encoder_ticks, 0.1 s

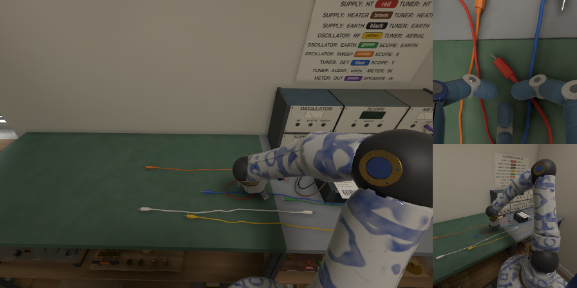R joints 38 23 59 128 101 -44 110, 512 6 27, 48 -30 -83, -70 44 -56, 18, tips 0 -17 133, 15 9 133, -15 8 132. Torso joints 385. Base. Head 1 39. Camera 26 153 621, 78 2 -63, 2 -100 0
2480,2305,2716,3507,3199,1548,3297,18,0,-17,133,15,9,133,-15,8,132,385,0,0,2048,2061,2491

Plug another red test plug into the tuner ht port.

2480,2309,2711,3506,3194,1548,3299,18,0,-17,133,15,8,133,-15,8,133,385,0,0,2048,2061,2492
